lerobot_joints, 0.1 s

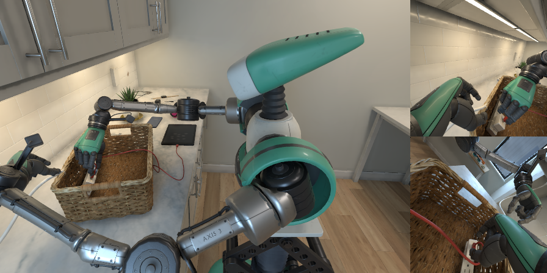R joints 87 19 -64 61 101 -74 -60, 604 2 1030, 16 10 -98, -8 99 8, 16, tips 16 25 125, 15 68 126, 6 44 71, -10 41 63, -22 40 57. L joints 74 31 -37 61 101 -66 -2, 656 112 1113, -14 -73 -67, -88 41 -26, 17, tips 15 -25 124, 15 -69 125, 7 -44 74, -10 -40 66, -21 -39 59. Torso joints 258. Base. Camera 182 604 1494, 7 -88 -47, -100 -8 1
{"right_j1.pos": 86.5, "right_j2.pos": 18.9, "right_j3.pos": -64.2, "right_j4.pos": 60.8, "right_j5.pos": 100.9, "right_j6.pos": -74.2, "right_j7.pos": -60.4, "right_grip.pos": 17, "right_thumb_x.pos": 15.8, "right_thumb_y.pos": 24.8, "right_thumb_z.pos": 124.7, "right_index_x.pos": 14.8, "right_index_y.pos": 68.4, "right_index_z.pos": 125.6, "right_middle_x.pos": 6.4, "right_middle_y.pos": 44.1, "right_middle_z.pos": 71.3, "right_ring_x.pos": -9.7, "right_ring_y.pos": 41.2, "right_ring_z.pos": 63.0, "right_little_x.pos": -22.0, "right_little_y.pos": 39.7, "right_little_z.pos": 57.0, "left_j1.pos": 73.5, "left_j2.pos": 30.5, "left_j3.pos": -37.2, "left_j4.pos": 61.4, "left_j5.pos": 101.2, "left_j6.pos": -66.0, "left_j7.pos": -2.0, "left_grip.pos": 17, "left_thumb_x.pos": 14.8, "left_thumb_y.pos": -24.9, "left_thumb_z.pos": 124.2, "left_index_x.pos": 15.0, "left_index_y.pos": -69.4, "left_index_z.pos": 125.3, "left_middle_x.pos": 6.7, "left_middle_y.pos": -43.7, "left_middle_z.pos": 74.2, "left_ring_x.pos": -9.6, "left_ring_y.pos": -39.9, "left_ring_z.pos": 65.6, "left_little_x.pos": -21.0, "left_little_y.pos": -38.6, "left_little_z.pos": 59.4, "t1.pos": 258.5, "forward.pos": 0.0, "left.pos": 0.0, "turn_left.pos": 0.0}

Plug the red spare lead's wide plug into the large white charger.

{"right_j1.pos": 87.6, "right_j2.pos": 19.5, "right_j3.pos": -66.1, "right_j4.pos": 61.1, "right_j5.pos": 102.6, "right_j6.pos": -73.5, "right_j7.pos": -60.2, "right_grip.pos": 15, "right_thumb_x.pos": 14.9, "right_thumb_y.pos": 26.7, "right_thumb_z.pos": 124.2, "right_index_x.pos": 14.8, "right_index_y.pos": 67.2, "right_index_z.pos": 125.7, "right_middle_x.pos": 6.4, "right_middle_y.pos": 44.2, "right_middle_z.pos": 72.6, "right_ring_x.pos": -9.7, "right_ring_y.pos": 41.2, "right_ring_z.pos": 65.0, "right_little_x.pos": -21.0, "right_little_y.pos": 39.7, "right_little_z.pos": 59.0, "left_j1.pos": 73.6, "left_j2.pos": 30.5, "left_j3.pos": -37.2, "left_j4.pos": 61.4, "left_j5.pos": 101.2, "left_j6.pos": -66.0, "left_j7.pos": -2.1, "left_grip.pos": 17, "left_thumb_x.pos": 14.7, "left_thumb_y.pos": -25.0, "left_thumb_z.pos": 124.2, "left_index_x.pos": 14.9, "left_index_y.pos": -69.1, "left_index_z.pos": 125.1, "left_middle_x.pos": 6.6, "left_middle_y.pos": -43.9, "left_middle_z.pos": 73.7, "left_ring_x.pos": -9.7, "left_ring_y.pos": -39.8, "left_ring_z.pos": 65.6, "left_little_x.pos": -20.6, "left_little_y.pos": -38.6, "left_little_z.pos": 59.4, "t1.pos": 258.3, "forward.pos": 0.1, "left.pos": 0.0, "turn_left.pos": 0.0}
